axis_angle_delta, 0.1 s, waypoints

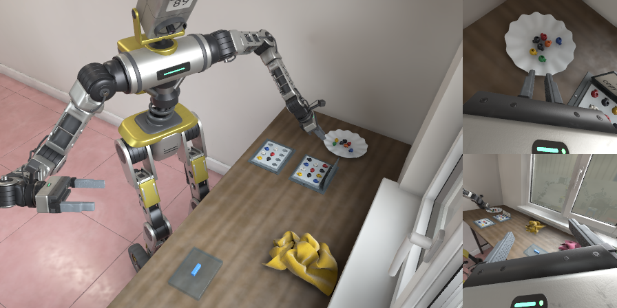R 355 -376 1095, 54 84 -7, 80 -48 36, 110. L 286 603 795, 42 53 -73, 78 -63 -1, 21. Base. Camera 1053 -510 1821, -58 47 -67, 60 80 4

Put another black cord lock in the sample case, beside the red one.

right position: 0.0 0.0 0.0
left position: 2.0 6.1 -0.3; rotation: -0.03 -0.06 -1.00 10.3
base: 0.0 0.0 0.0
